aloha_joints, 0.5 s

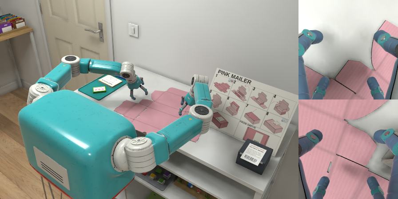R joints 85 31 -68 49 -86 78 -38, 634 -132 56, 9 26 -96, -30 -91 -28, 92, tips 0 -53 123, 52 0 123, 0 52 123, -52 0 123. L joints 81 47 -73 89 -119 73 69, 616 196 59, 49 5 -87, 86 10 50, 92, tips 0 53 123, 52 0 123, 0 -52 123, -52 0 123. Torso joints 384. Base. Camera -483 -709 968, 66 50 -56, 61 -80 1
[1.412, 0.822, -1.278, 1.551, -2.076, 1.282, 1.205, 0.73, 0.000, 0.053, 0.123, 0.052, 0.000, 0.123, 0.000, -0.052, 0.123, -0.052, 0.000, 0.123, 1.482, 0.538, -1.182, 0.860, -1.493, 1.354, -0.665, 0.73, 0.000, -0.053, 0.123, 0.052, 0.000, 0.123, 0.000, 0.052, 0.123, -0.052, 0.000, 0.123, 0.384, 0.000, 0.000, 0.000]

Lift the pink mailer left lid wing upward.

[1.365, 0.772, -1.300, 1.459, -2.117, 1.214, 1.179, 0.73, 0.000, 0.053, 0.123, 0.052, 0.000, 0.123, 0.000, -0.053, 0.123, -0.053, 0.000, 0.123, 1.458, 0.445, -1.191, 0.682, -1.498, 1.312, -0.772, 0.73, 0.000, -0.053, 0.123, 0.053, 0.000, 0.123, 0.000, 0.053, 0.123, -0.053, 0.000, 0.123, 0.383, 0.000, 0.000, 0.000]
